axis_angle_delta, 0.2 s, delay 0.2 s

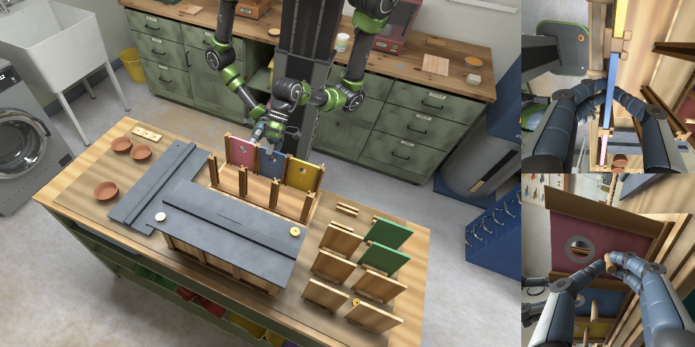R 352 -50 97, 100 -2 -9, -9 -34 -94, 3, tips 0 -11 144, 12 10 146, -12 10 146. L 391 69 171, 1 0 -100, 100 0 1, 1, tips 0 11 144, 12 -8 145, -12 -8 145. Base. Camera 1062 286 936, -58 -23 -78, -41 91 4

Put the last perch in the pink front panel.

right position: 0.3 0.0 0.0; gripper: 0.0; thumb: 0.0 0.2 -0.1; index: 0.0 -0.2 -0.1; middle: 0.0 -0.2 -0.1
left position: -0.1 0.1 -0.5; rotation: 0.71 0.68 0.20 0.2; gripper: 0.0; thumb: 0.0 -2.9 -1.7; index: 0.0 2.0 -1.0; middle: 0.0 2.2 -1.2
base: 0.0 0.0 0.0
